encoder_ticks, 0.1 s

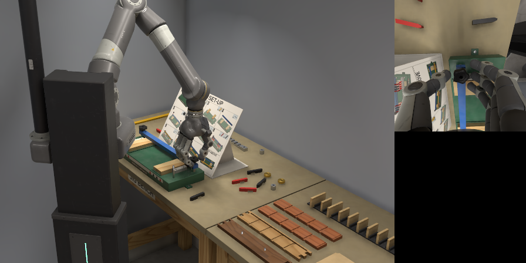R joints 2 46 -60 135 55 49 102, 266 -298 100, 0 2 -100, -64 76 2, 45, tips 0 -34 176, 30 30 177, 0 35 178, -30 29 177. Torso joints 881. Base. Camera -1614 -621 1053, 90 15 -40, 17 -99 0
2068,2569,1367,3589,2678,2609,3212,45,0,-34,176,30,30,177,0,35,178,-30,29,177,881,0,0,2048

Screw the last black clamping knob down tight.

2068,2569,1367,3589,2678,2609,3213,46,0,-35,175,30,34,178,0,34,178,-30,33,178,881,0,0,2048
